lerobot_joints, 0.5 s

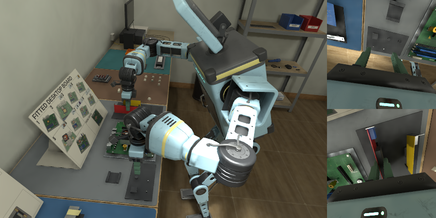R joints 113 32 -99 99 -93 80 -100, 501 -134 53, 0 1 -100, -21 -98 -1, 13. L joints 118 65 -92 110 91 -91 -147, 464 348 128, -1 1 -100, -21 -98 -1, 59. Torso joints 418. Base. Camera 491 896 764, -15 -81 -57, -99 14 7
{"right_j1.pos": 113.2, "right_j2.pos": 32.1, "right_j3.pos": -98.6, "right_j4.pos": 99.3, "right_j5.pos": -93.4, "right_j6.pos": 80.3, "right_j7.pos": -100.5, "right_grip.pos": 12, "left_j1.pos": 117.9, "left_j2.pos": 65.1, "left_j3.pos": -91.7, "left_j4.pos": 110.0, "left_j5.pos": 91.3, "left_j6.pos": -91.0, "left_j7.pos": -147.3, "left_grip.pos": 53, "t1.pos": 418.1, "forward.pos": 0.0, "left.pos": 0.0, "turn_left.pos": 0.0}

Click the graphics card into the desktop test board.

{"right_j1.pos": 120.2, "right_j2.pos": 30.4, "right_j3.pos": -95.7, "right_j4.pos": 99.7, "right_j5.pos": -86.5, "right_j6.pos": 85.4, "right_j7.pos": -99.0, "right_grip.pos": 0, "left_j1.pos": 120.4, "left_j2.pos": 65.1, "left_j3.pos": -94.6, "left_j4.pos": 110.0, "left_j5.pos": 92.0, "left_j6.pos": -89.9, "left_j7.pos": -147.4, "left_grip.pos": 53, "t1.pos": 417.5, "forward.pos": 0.0, "left.pos": 0.0, "turn_left.pos": 0.0}
